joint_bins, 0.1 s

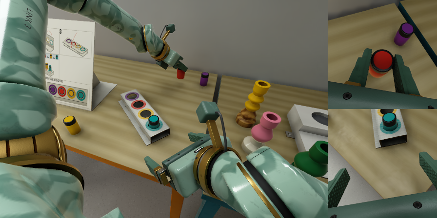R joints 93 1 -82 122 -151 74 20, 348 202 97, 13 78 -62, 99 -15 2, 108. L joints -14 132 -4 96 -7 5 -48, 651 468 98, 75 -9 -65, -12 -99 -1, 33. Torso joints 174. Base. Head 49 41. Camera 200 64 393, 50 56 -66, 75 -66 0

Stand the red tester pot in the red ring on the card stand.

128 128 128 128 128 128 128 249 141 131 119 135 127 131 129 62 128 128 128 128 128 128
